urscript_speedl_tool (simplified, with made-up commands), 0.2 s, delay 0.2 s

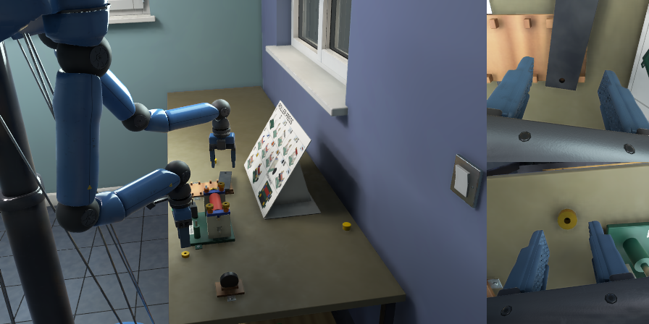R -208 801 1192, 0 100 0, -26 0 97, 43. L -103 763 1647, 0 100 0, 100 0 -4, 69. Base. Camera 868, -1 42 91, 100 3 0

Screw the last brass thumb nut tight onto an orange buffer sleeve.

right: speedl(in_tool([0.001, 0.000, 0.026, 0.01, 0.01, -0.15]), a=5)
right: rq_move(138)
left: speedl(in_tool([0.000, 0.000, 0.000, 0.00, 0.00, 0.00]), a=5)
left: rq_move(69)
set_base([0.000, 0.000, 0.00])
